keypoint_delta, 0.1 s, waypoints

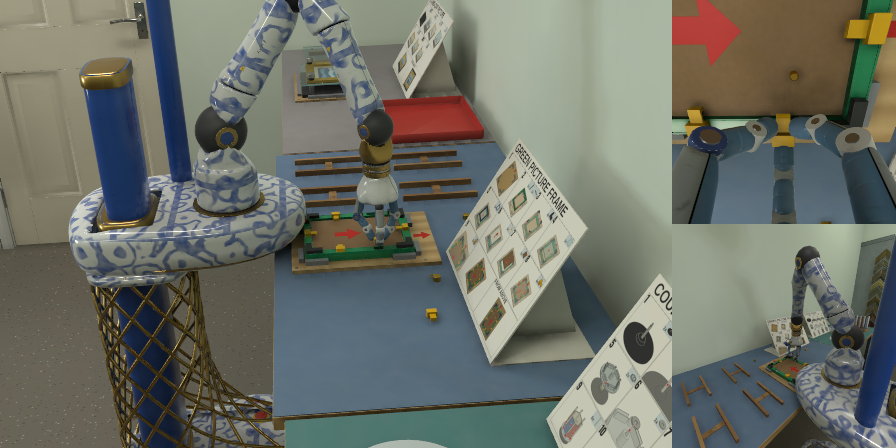R 59 843 1606, 1 100 0, 89 0 -45, 14, tips 0 -15 146, 12 6 146, -14 8 146. Base. Camera 901, -2 45 89, 100 4 0

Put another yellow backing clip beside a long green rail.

R500506500511500494488500506t500509496i487495493m515491491 B500500500
